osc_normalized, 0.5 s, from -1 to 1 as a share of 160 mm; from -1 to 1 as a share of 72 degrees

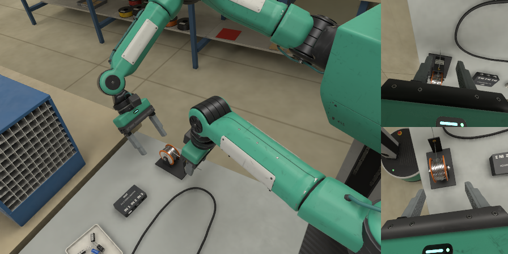R 560 -404 69, -16 55 -82, 96 28 0, 79. L 516 -248 80, 7 -24 -97, 96 28 0, 48. Camera 783 159 703, -38 -60 -70, -80 60 -7

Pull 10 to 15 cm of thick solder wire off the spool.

[-0.093, 0.211, -0.233, 0.000, 0.000, 0.000, -0.27, -0.040, -0.061, -0.223, -0.003, 0.005, 0.000, 0.45]
